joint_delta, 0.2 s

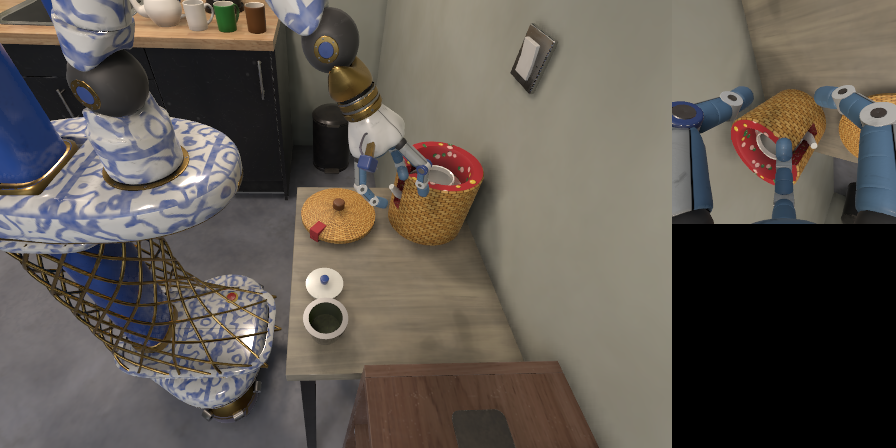R joints 17 15 4 122 -6 11 -147, 545 -121 218, 50 -13 -85, -63 62 -47, 63, tips 0 -40 147, 34 20 147, -34 20 147. Torso joints 589. Base. Camera 412 -557 591, 4 68 -73, 100 -2 4

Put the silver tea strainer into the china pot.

R669504606529527495400501t500500500i500500500m500500500 B500500500
